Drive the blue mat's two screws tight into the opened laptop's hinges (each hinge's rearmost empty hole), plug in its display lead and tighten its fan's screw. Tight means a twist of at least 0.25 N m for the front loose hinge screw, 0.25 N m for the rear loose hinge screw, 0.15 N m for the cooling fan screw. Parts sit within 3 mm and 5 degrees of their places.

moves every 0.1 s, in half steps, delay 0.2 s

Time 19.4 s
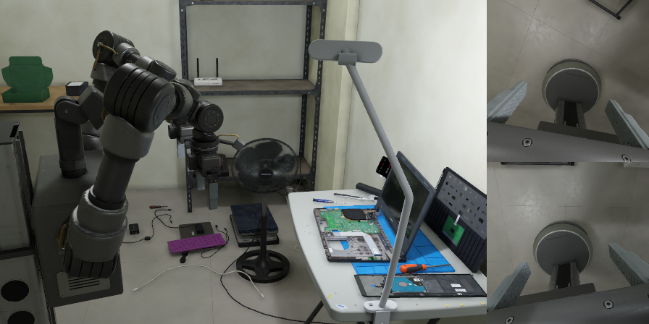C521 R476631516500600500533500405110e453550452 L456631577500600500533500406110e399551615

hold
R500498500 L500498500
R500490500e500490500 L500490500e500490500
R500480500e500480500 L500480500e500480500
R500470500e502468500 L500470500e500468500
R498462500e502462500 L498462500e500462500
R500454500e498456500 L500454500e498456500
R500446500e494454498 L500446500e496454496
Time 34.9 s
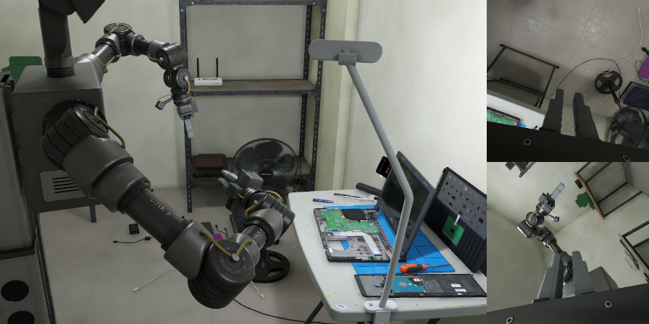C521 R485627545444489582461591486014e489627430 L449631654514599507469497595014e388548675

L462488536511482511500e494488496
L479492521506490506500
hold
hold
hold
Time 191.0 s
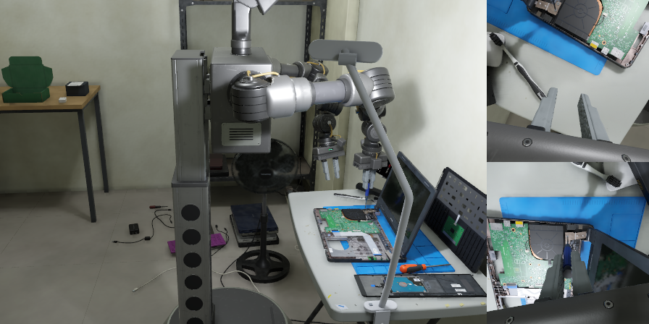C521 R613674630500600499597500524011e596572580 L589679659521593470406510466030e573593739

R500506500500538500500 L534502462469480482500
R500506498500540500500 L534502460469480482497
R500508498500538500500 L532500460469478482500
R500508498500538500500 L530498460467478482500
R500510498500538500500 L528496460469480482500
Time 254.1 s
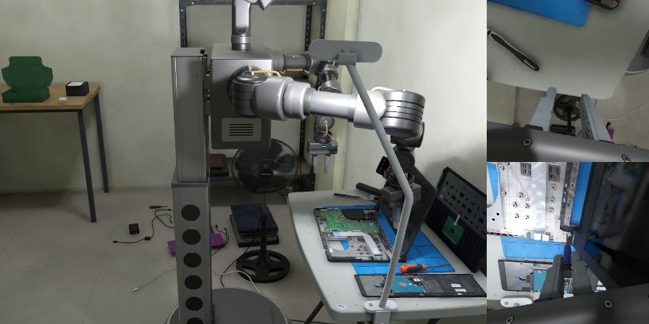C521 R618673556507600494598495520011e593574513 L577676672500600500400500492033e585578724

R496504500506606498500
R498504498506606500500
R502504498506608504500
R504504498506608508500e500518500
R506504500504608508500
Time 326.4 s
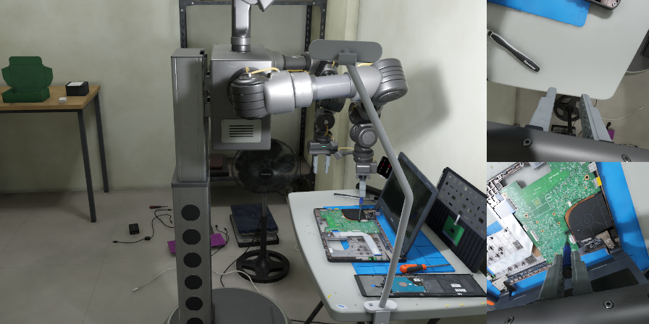C521 R604673612507600500502500600011e599564565 L577676671500600500400500492033e585578724

R498500500500382502500e504508472
R498500500500380500500
R498502500500382500500
R500500500500382500500e500490494
R498498500500382500500
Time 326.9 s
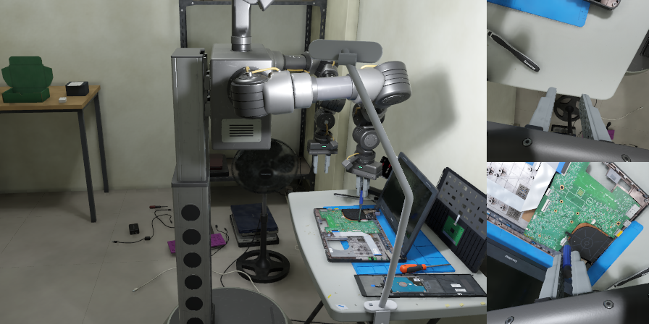C521 R604673612504600506414500552011e600564560 L577676671500600500400500492033e585578724

R498498500500382500500e500502498
R500498500500380500500
R500500498500380500500e500502502
R500500498500380500500e499498510
R498500498500382500500
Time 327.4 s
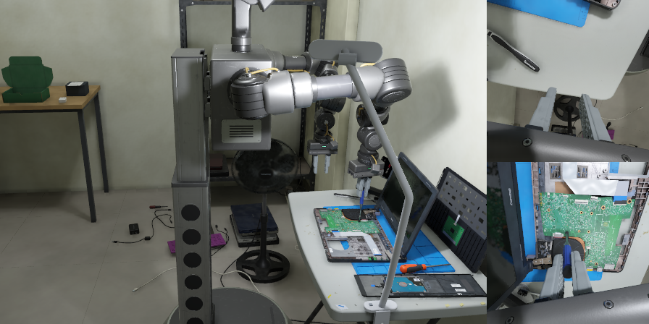C521 R603673612497600506412500452011e599563561 L577676671500600500400500492033e585578724

R500500500500382500500
R500500500500390500500
R500504500500426500500
R498510500500478500500
R498510500500540500500
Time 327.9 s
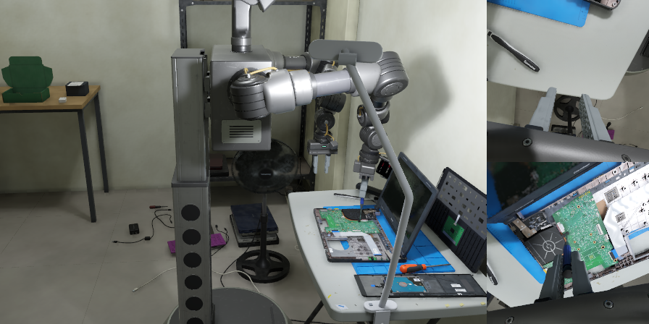C521 R603673612493600501485500401011e598559568 L577676672500600500400500492033e585578724

R500506500500588500500
R500506498500614500500
R500506498500620502500
R500506500500622502500
R500506500500622500500
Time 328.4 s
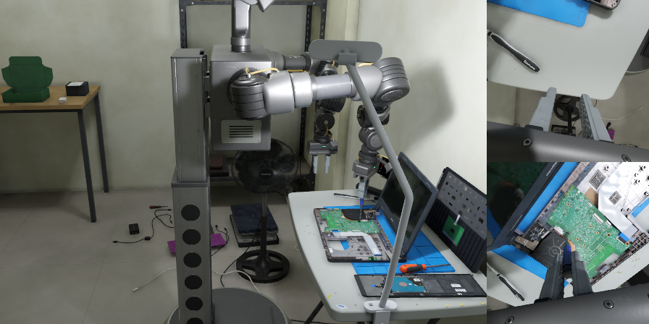C521 R603674612495600505427500432011e600564561 L577676671500600500400500492033e585578724

R500506500500620500500
R500506500502624500500e503532478
R502506500502622500500
R502506500502622500500
R502506500502620500500
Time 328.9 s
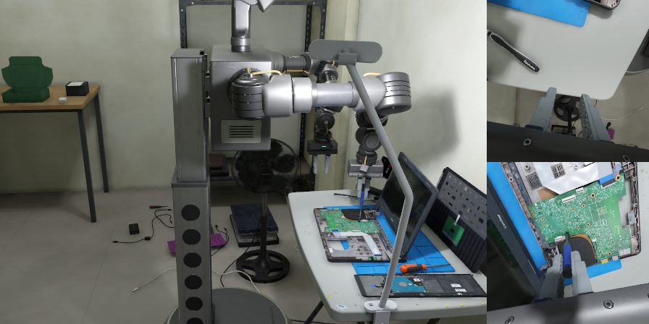C521 R603674612503600506405501530011e600572556 L577676671500600500400500492033e585578724

R500506498502622500500e500526504
R500506498502622500500
R500506498500622500500e497516514
R502506500500622500500
R500506500500620500500e497516516
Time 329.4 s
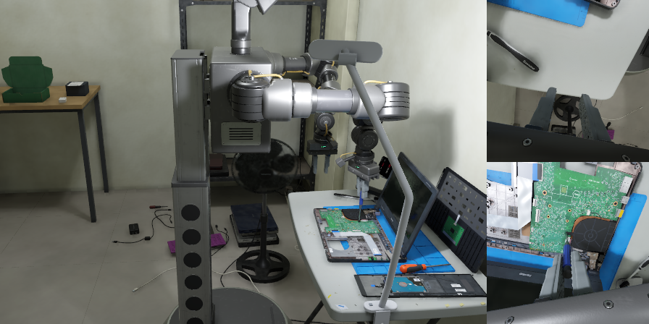C521 R604674612507600501478500597011e600577557 L577676672500600500400500492033e585578725

R500506498502622500500e499506518
R500506498502622500500e499494520
R500506498500622500500e497496516
R500506500500620500500e499494518
R500506500500620500500
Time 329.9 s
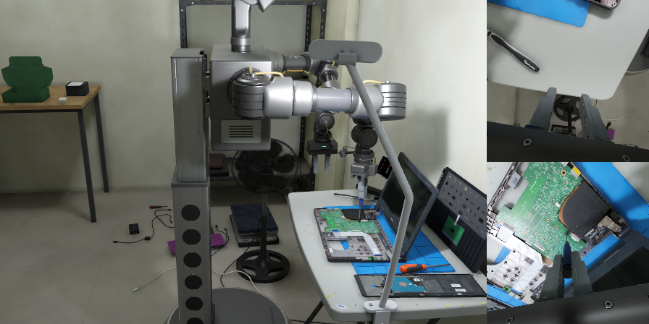C521 R604674611505600494573500569011e600577561 L577676671500600500400500492033e585578724

R500506498500622500500e500502508
R500506498500622498500e498490504
R500506498500622498500e500496500
R500506500500620498500e499510488
R500506500500622500500e501508488
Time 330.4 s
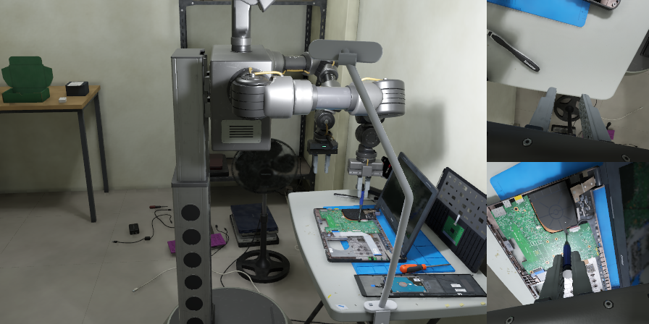C521 R603674611498600493596500472011e599576563 L577676671500600500400500492033e585578724

R500506500500620500500
R500506498500614500500
R500506498500576498500
hold
hold
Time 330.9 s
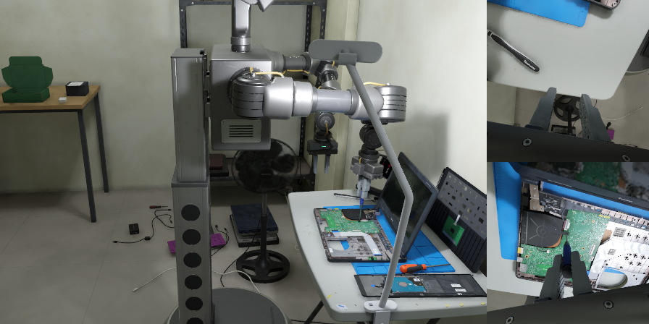C521 R603674612493600497535500406011e600580559 L577676672500600500400500492033e585578724

hold
R502498498
R502492498500494500500
R502490498500462500500e500476508
R500490500500426500500e499466518
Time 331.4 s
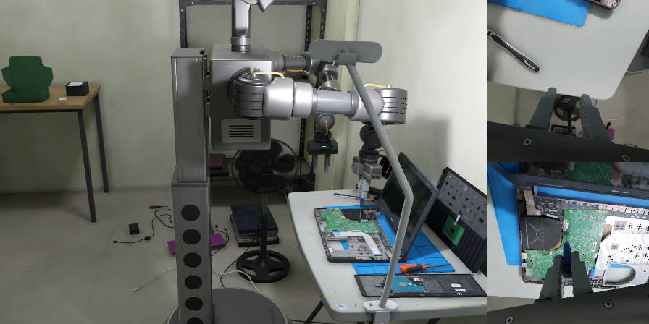C521 R603673611493600497534500406011e600580558 L577676672500600500400500492033e585578724

R498490502500406500500e499466524
R500490500500402500500e501470520
R500492500500400500500e499470518
R502492498500400500500e497466518
R500492500500400500500e497466516
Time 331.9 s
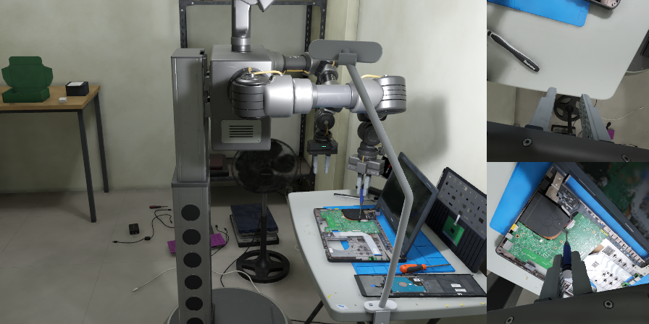C521 R603671611497600493589500455011e600572563 L577676672500600500400500492033e585578724

R502490504500402500500e497470514
R507492516500400500500e494470526
R514492525500406500500
R509496521500440500500
R503496510500474500500
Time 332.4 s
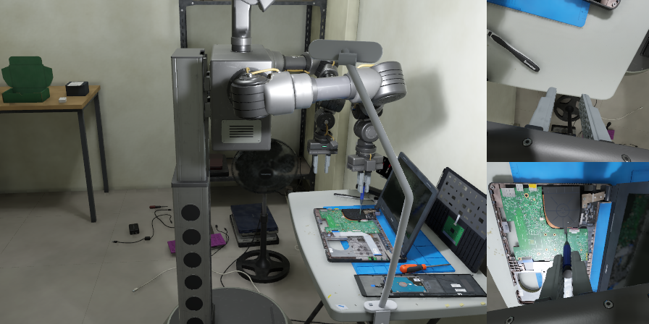C521 R605669614503600493592500538011e598564569 L577676671500600500400500492033e585578724

hold
hold
hold
R502500496
R504500494
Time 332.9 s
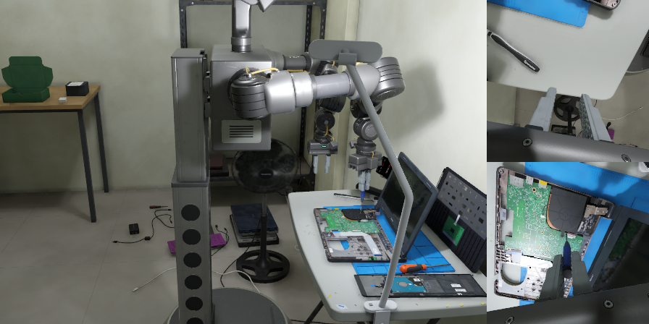C521 R605669615504600493588500548011e598563570 L577676671500600500400500492033e585578724

R504500494
hold
hold
hold
R489500491500454498500
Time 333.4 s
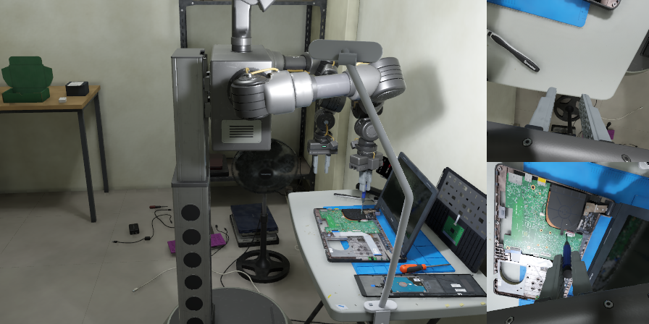C521 R606669614503600493588500548011e598563569 L577676671500600500400500492033e585578724

R483502481498410498500
R487504483498386498500e498470494
R494504494498384500500e501486486
R500504502500382500500e505506478
R500504502500382500500e506514472
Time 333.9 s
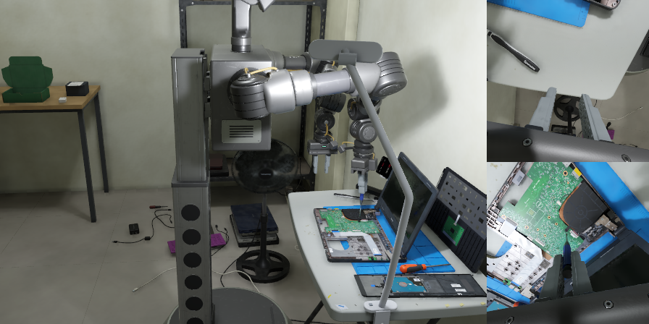C521 R604669611508600497536500593011e598559568 L577676671500600500400500492033e585578724

R502504500500382500500e506510468
R500504500500384500500e504508474
R498504500500384500500e504510472
R498504502500382500500
R498504500500382500500
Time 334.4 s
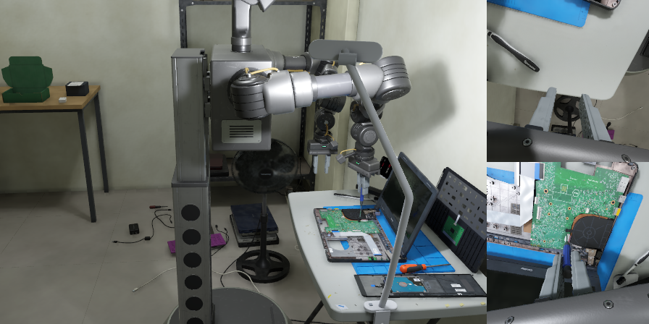C521 R604671612507600505439500579011e599562561 L577676671500600500400500492033e585578724

R500502502500384500500e500494496
R498502502500384500500e502506492
R498504500500382500500
R498504498500382502500e500508504
R500504500500382500500
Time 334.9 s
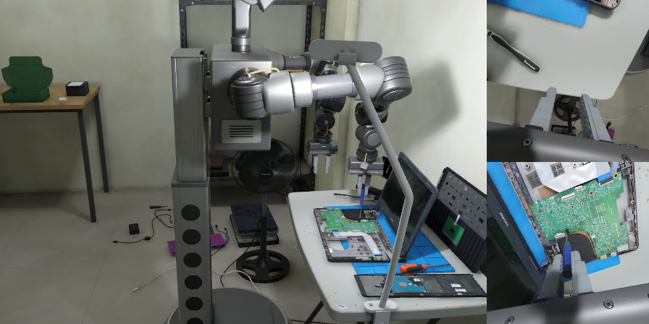C521 R603672612499600508401500490011e599562559 L577676671500600500400500492033e585578725

R498504500500384500500e499506514
R498504500500384500500
R498504498500384500500
R500504498500390500500
R500506500500428500500
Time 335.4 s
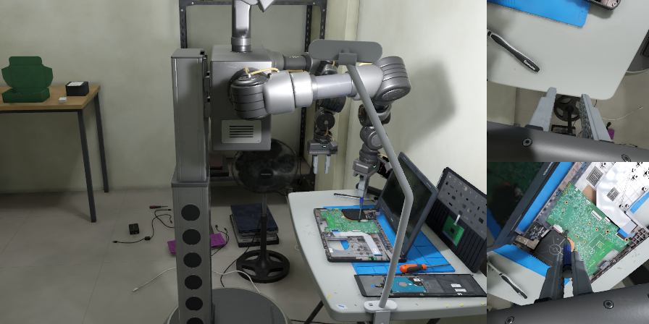C521 R603673612492600504457500410011e599561564 L577676671500600500400500492033e585578724

R500510500500478500500
R500508500500540500500
R500504500500588500500
R500504500500616500500
R502504498500622500500
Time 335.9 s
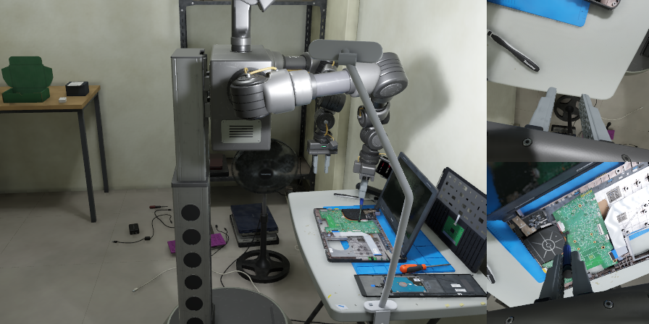C521 R603674612492600503460500408011e599562565 L577676672500600500400500492033e585578724

R500504498500620500500
R500504498500620500500
R500504498500622502500
R502504498502622502500
R502504498502624502500e501528488 Le500500502
